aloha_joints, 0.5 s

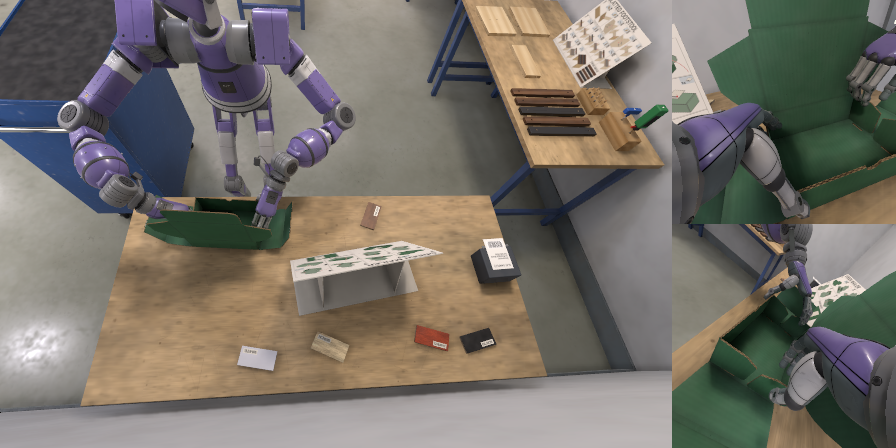R joints 83 44 -64 85 97 -63 -57, 533 -130 94, 8 3 -100, 9 100 3, 34, tips 17 22 124, 21 74 125, 4 69 124, -12 70 121. L joints 52 46 -46 113 40 -49 54, 502 90 72, 2 -47 -88, -99 10 -7, 96, tips 15 19 119, 21 -110 122, 7 -115 121, -14 -110 121. Torso joints 444. Base. Camera 1019 260 1039, -44 10 -89, 8 99 8
[0.910, 0.806, -0.794, 1.966, 0.695, -0.861, 0.946, 1.00, 0.015, 0.019, 0.119, 0.021, -0.110, 0.122, 0.007, -0.115, 0.121, -0.014, -0.110, 0.121, 1.451, 0.762, -1.123, 1.488, 1.687, -1.104, -0.993, 0.36, 0.017, 0.022, 0.124, 0.021, 0.074, 0.125, 0.004, 0.069, 0.124, -0.012, 0.070, 0.121, 0.444, 0.000, 0.000, 0.000]

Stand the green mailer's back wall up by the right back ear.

[0.915, 0.803, -0.798, 1.956, 0.709, -0.865, 0.942, 1.00, 0.015, 0.020, 0.119, 0.021, -0.110, 0.122, 0.004, -0.112, 0.121, -0.012, -0.108, 0.122, 1.295, 1.036, -0.942, 1.603, 1.970, -1.030, -1.216, 0.45, 0.016, 0.018, 0.125, 0.021, 0.075, 0.125, 0.004, 0.076, 0.125, -0.012, 0.076, 0.122, 0.444, 0.000, 0.000, 0.000]
